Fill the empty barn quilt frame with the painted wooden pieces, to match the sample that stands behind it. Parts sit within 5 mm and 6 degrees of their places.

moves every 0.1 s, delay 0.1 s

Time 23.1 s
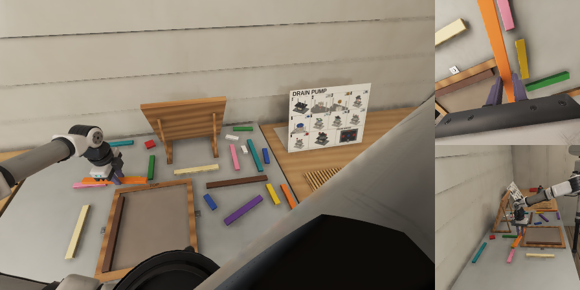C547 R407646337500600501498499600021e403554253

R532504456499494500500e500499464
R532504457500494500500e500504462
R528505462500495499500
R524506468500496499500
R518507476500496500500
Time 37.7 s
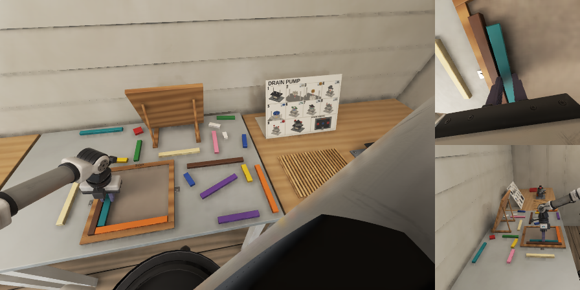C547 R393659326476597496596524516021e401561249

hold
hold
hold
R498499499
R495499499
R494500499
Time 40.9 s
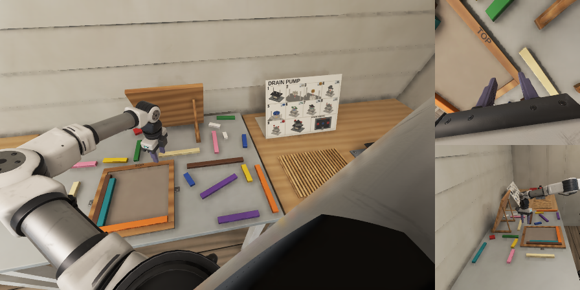C547 R437648372493600498525503597046e413565289

R525507527501482497500
R525509526501482497500
R524514524501482498500
R521518521501483498500
R512520513501488498500
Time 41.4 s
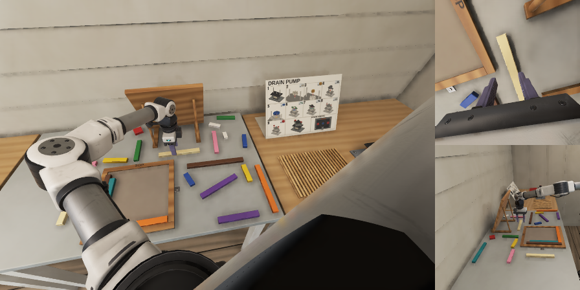C547 R450654386499600499490501600046e422571303

R504519505501495499500
R500514501
R500509500
hold
R500501500
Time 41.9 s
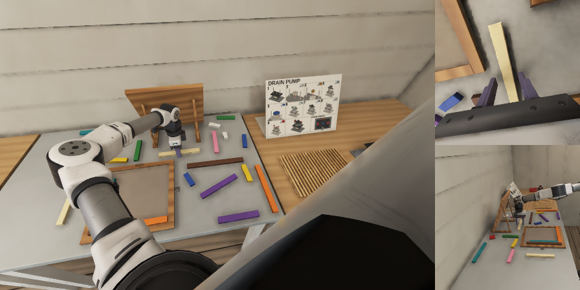C547 R452662388500600500483500599046e425576307

hold
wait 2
R500500500500499500466
hold
R500500500500500500500
hold
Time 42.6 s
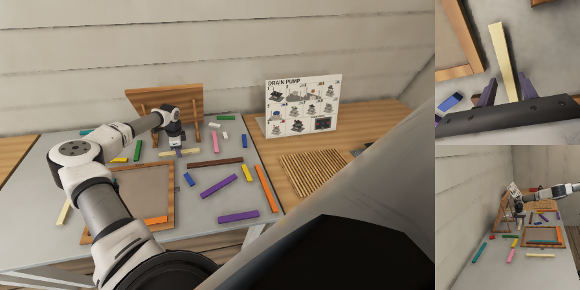C547 R452662388500600500482500598046e425576307

hold
hold
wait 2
R500499500
R500492500
R500484499
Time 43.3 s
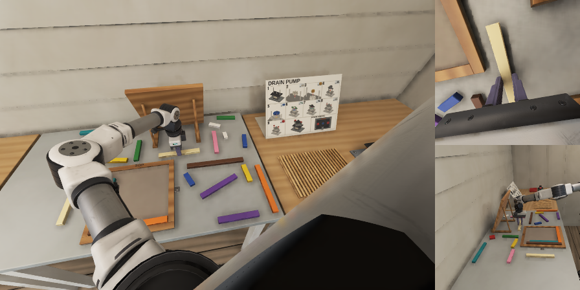C547 R452662388500600500482500598021e425576307

R498475494499500500500
R495471487498500500500
R490474474497500499500
R485481461496500499500
R483488454495500499500
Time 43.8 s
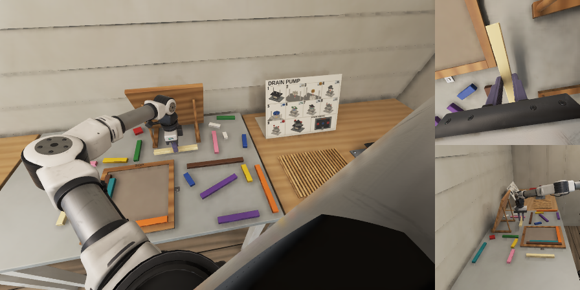C547 R450649382500600498482502598021e420569301

R483494452495500499500
R482498451495500499500
R482499451495501499500
R482500451495501499500
R482501452495500499500
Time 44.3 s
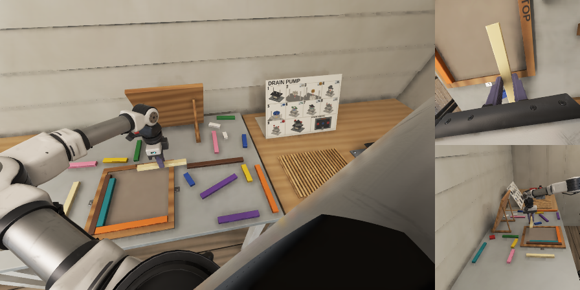C547 R440646356502599490483511598021e409562282

R482502452496500499500
R482503452496500499500
R482504452495500499500
R482505453495500499500
R484505457496500500500
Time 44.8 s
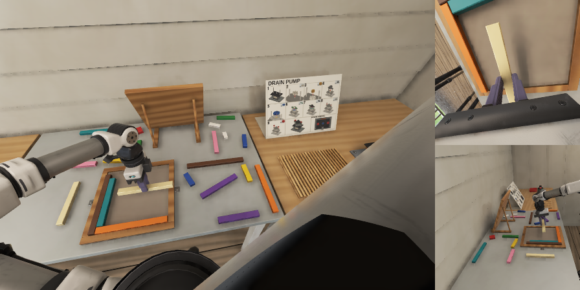C547 R431647330504598482483519597021e403559260

R487506464497500500500
R491506474497500500500
R493506482
R496504491499500500500
R499501497
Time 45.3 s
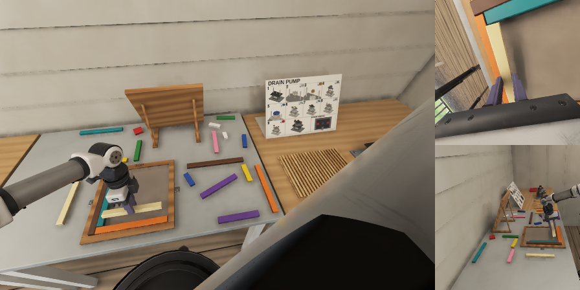C547 R424650312504597476483524596021e402558246

hold
hold
R501507500
R501514500
R501516500
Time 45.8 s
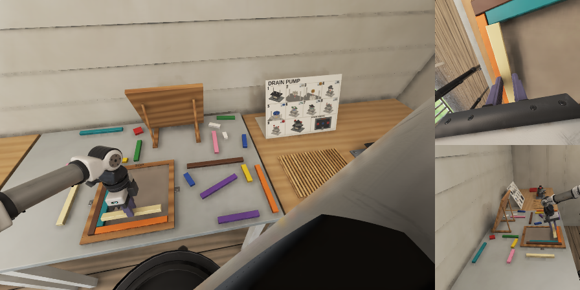C547 R424653311504597476484524596021e401558246

R500514499
R498511498
R496508496
R496505496
R498503498500500500510
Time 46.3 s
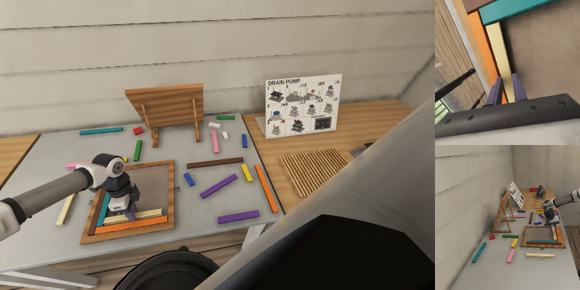C547 R423659310504597476484524596021e401562246

R499501499500500500509
hold
hold
hold
R501500497
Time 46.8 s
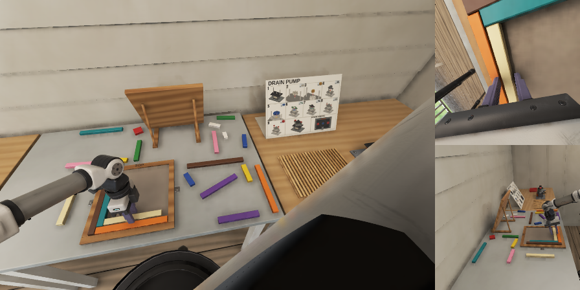C547 R423660309504597476484524596030e401562245

R501500494
R501500495
R501500497
R500500498
R500500499
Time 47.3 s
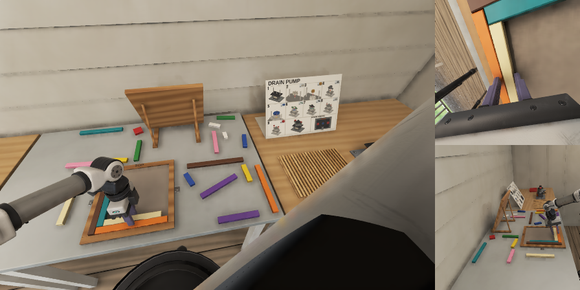C547 R423660307504597476483524596030e401562244

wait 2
R500500501
R500498502
R499491504
R501484505500500500516
R510478505501500500500
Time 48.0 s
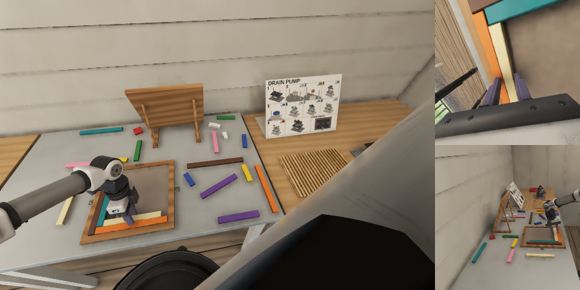C547 R423658308504597476484524596030e401561244

R520476505502500500500
R535481504503500500500
R548488502503500501500
R553494501503500501500
R554497500504500500500
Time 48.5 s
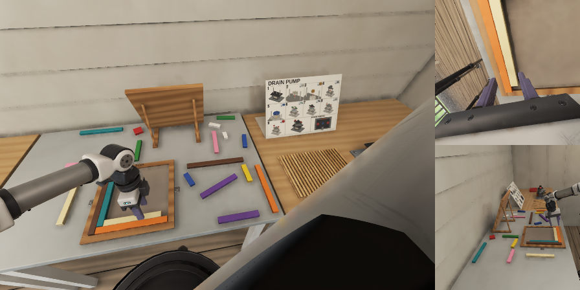C547 R438648311503598480483520597046e402555247

R554499500504500500500
R554500500504500500500
R554501500504500500500
R554502499503500500500
R554502500503500500500
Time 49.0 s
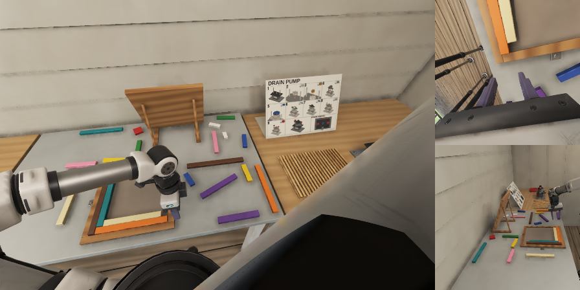C547 R467647311502599488483513598046e404555263

R554503500504500500500
R555504500504500500500
R554505500504500500500
R553508501504500500500
R552510501503500500500
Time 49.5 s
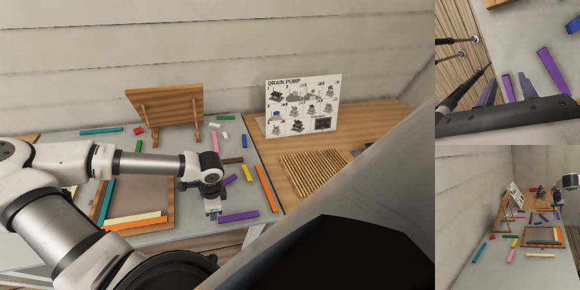C547 R497649311501600494484506598046e416558292

R545514501503500500500
R534518500503500500500
R519519500
R507518500
R501514501
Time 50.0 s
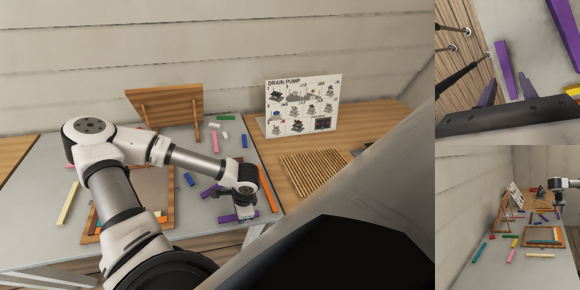C547 R518657311500600499484500599046e434567315

R500509500
R500505500
hold
hold
hold
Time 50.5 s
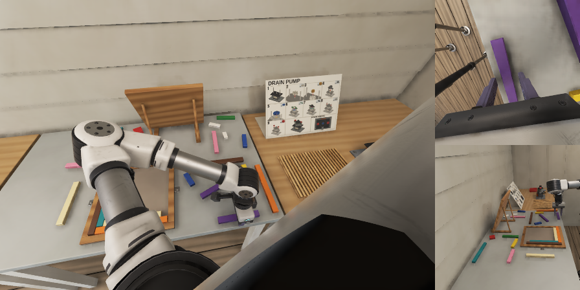C547 R519662311500600500484500599046e435570316

R499499500500500500466
hold
R500500500
hold
hold
hold
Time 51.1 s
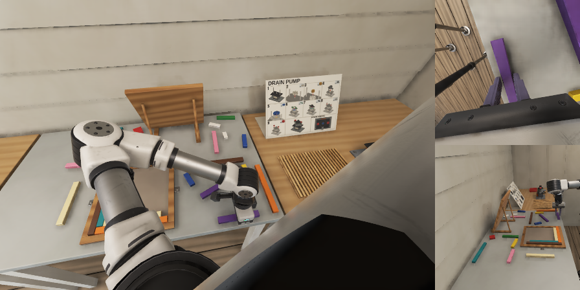C547 R518662311500600500484500599021e435570316

hold
hold
R500496500
R500487500
R495479500500496501500
R486473501500491502500
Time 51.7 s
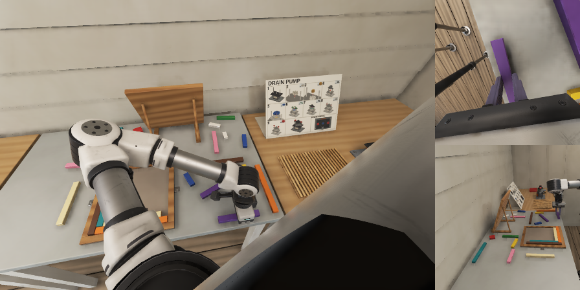C547 R518659311500600500484500599021e434568315

R474474504500486502500
R461480506500483502500
R453487507500482503500
R450493507500481504500
R449496508500481504500
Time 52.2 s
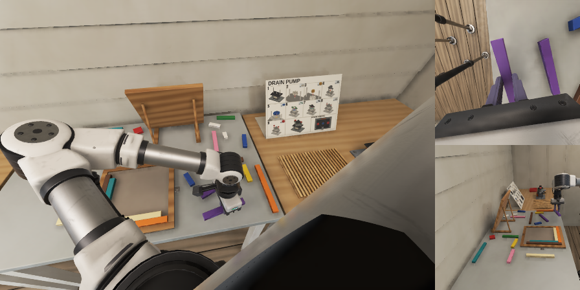C547 R502648314497600499458499591021e421558299

R449497508501481503500
R449498508501481503500
R449499508501482504500
R449500508501482504500
R449501508501481504500
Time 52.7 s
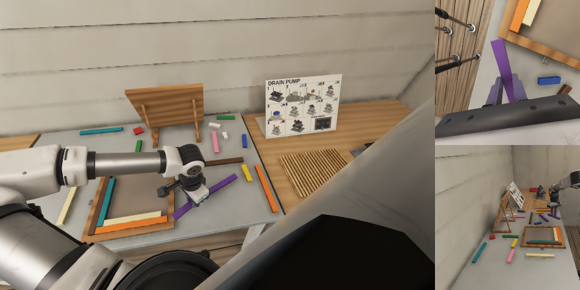C547 R474646318491600498429495570021e409552276

R449501508502481504500
R449501508502481504500
R449501508502482503500
R449502508503482503500
R449502507503481504500
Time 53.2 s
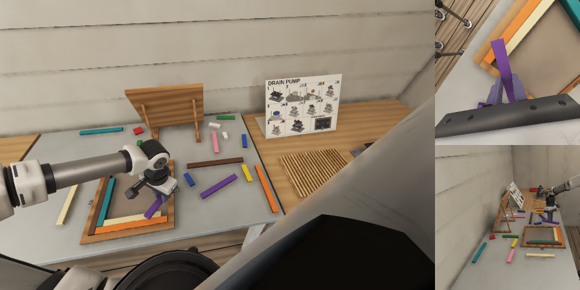C547 R446647322486599497410488541021e405550259

R449502508503481504500
R450503508503482504500
R450504507503482504500
R452504507503483504500
R456505507503484503500
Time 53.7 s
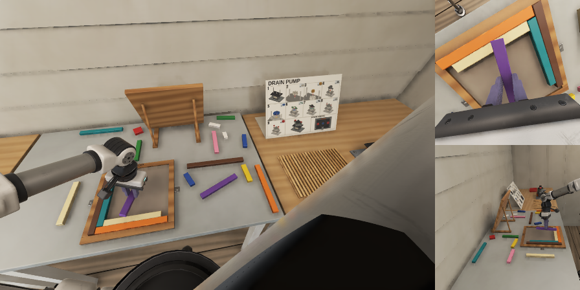C547 R418648326480598497402480506021e404551252

R464506505503487503500
R474506504502490503500
R484504503501494502500
hold
R499500500
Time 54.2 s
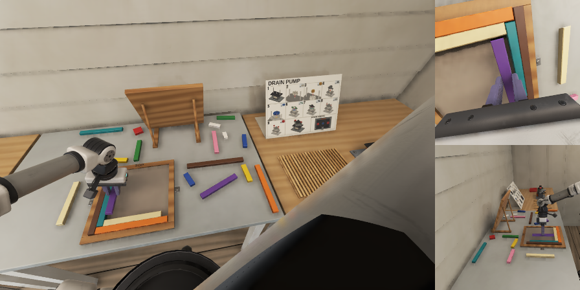C547 R401651328476597496404476484021e403555251

hold
hold
hold
R499505500
R498511500
R498515500
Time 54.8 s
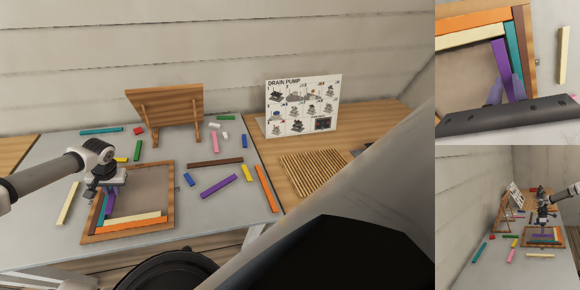C547 R400652328476597496404476484021e402555251

R499515500
R499511497501500500500
R498507495
R497505495
R498504497500500500510
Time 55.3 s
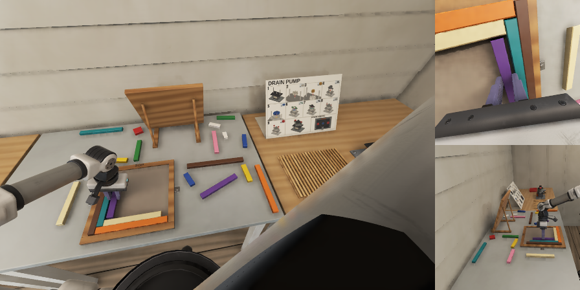C547 R399658327476597496404476483021e402559251

R499502499500500500509
hold
hold
hold
R497500500
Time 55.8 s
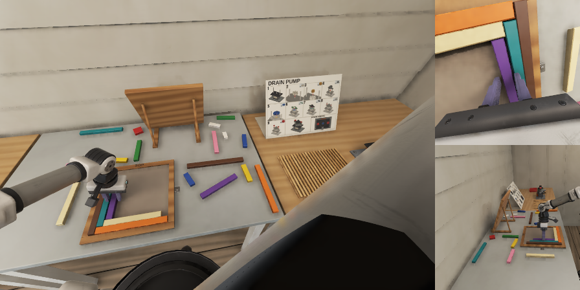C547 R398659327476597497404476484030e401559251

R494499499
R495500499
R497500499
hold
R499500500
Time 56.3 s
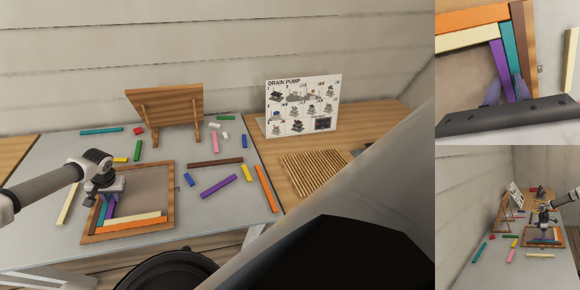C547 R396659326476597497404476484030e401559250

hold
hold
R501500500
R503498500
R504491501
R505484501500500499508
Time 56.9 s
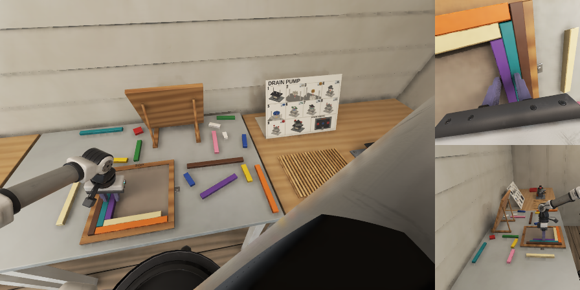C547 R397659326476597496404476484030e401559250

R505482501501500492500
R505483501502500485500
R501491500503500484500
R496499500503500487500
R496502500501500492500
